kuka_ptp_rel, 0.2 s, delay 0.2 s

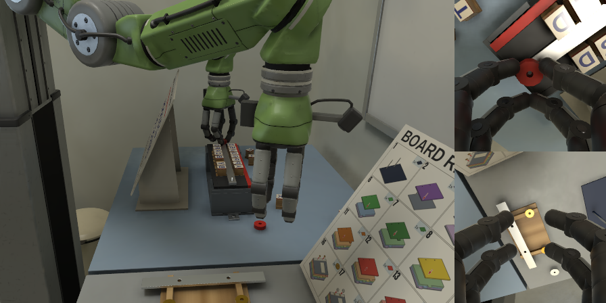R joints 39 -27 80 53 130 135 -160, 378 -443 191, 0 0 -100, -34 -94 0, 28, tips 18 -22 147, 18 21 147, -18 22 147, -18 -22 147. L joints -15 -54 80 63 35 -108 99, 349 122 89, 0 -1 -100, -65 -76 1, 16, tips 20 14 145, 18 -17 145, -18 -5 145, -18 5 145. Torso joints 809. Base. Camera 259 -884 434, 11 93 -36, 99 -11 2

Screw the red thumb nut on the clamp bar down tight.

R: PTP_REL {A1 0.01, A2 -0.32, A3 0.18, A4 0.23, A5 -0.04, A6 0.06, A7 -0.05}
R: GRIP(27.6)
L: PTP_REL {A1 0.11, A2 -0.27, A3 -0.02, A4 0.30, A5 0.03, A6 0.12, A7 -0.32}
L: GRIP(0.0)
L: SET_index({index_x 1.0, index_y -0.1, index_z 1.2})
